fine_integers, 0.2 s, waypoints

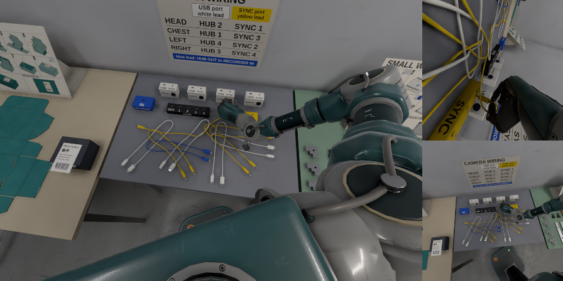R 539 -244 68, 82 -39 -43, 43 90 1, 0, tips 17 37 107, 19 54 108, 7 43 74, -10 40 66, -21 40 59. Base. Head -18 65. Camera 110 -23 741, 39 -13 -91, -31 -95 0
53894,-24430,6757,4560,19759,-2733,0,1735,3702,10696,1866,5447,10849,654,4328,7387,-990,4003,6602,-2125,3950,5933,0,0,0,-3164,11423

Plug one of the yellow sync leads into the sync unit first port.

53883,-24474,6733,4561,19762,-2735,10,1747,3867,10676,1866,5147,10749,648,4337,7323,-994,3995,6604,-2097,3952,5934,-9,6,-6,-3161,11422
